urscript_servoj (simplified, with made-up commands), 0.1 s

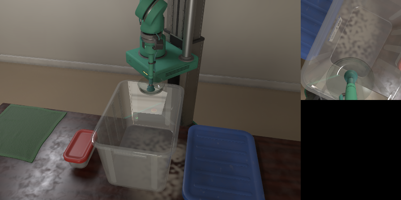R joints -55 16 15 77 -25 86 129, 386 461 277, 0 0 -100, 99 -16 0, 0. Torso joints 531. Camera 836 1122 844, -44 -65 -61, -83 56 0
servoj([-0.9559, 0.2786, 0.2561, 1.3500, -0.4369, 1.4943, 2.2513])
rq_move(255)
set_torso([0.531])

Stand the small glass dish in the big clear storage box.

servoj([-0.9791, 0.2894, 0.2616, 1.3420, -0.4253, 1.4788, 2.2790])
